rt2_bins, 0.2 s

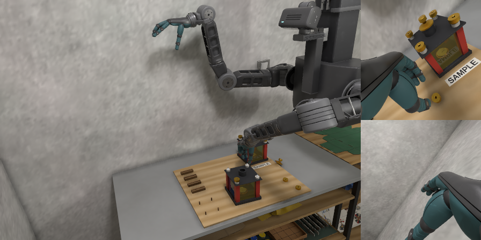R 666 -286 709, 59 -6 -80, 80 -7 59, 96, tips 15 -12 123, 21 106 124, 4 106 125, -13 107 122. L 361 -103 97, 1 0 -100, 12 99 0, 37, tips 15 -21 124, 24 -73 125, 6 -73 125, -10 -40 66. Base. Camera 970 881 830, -25 -88 -39, -94 31 -10

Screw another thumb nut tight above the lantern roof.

0 128 128 128 128 128 128 0 128 128 128 128 128 128 128 128 128 128 128 128 128 128 113 129 128 142 156 128 128 128 128 128 128 128 128 128 128 128 128 128 128 128
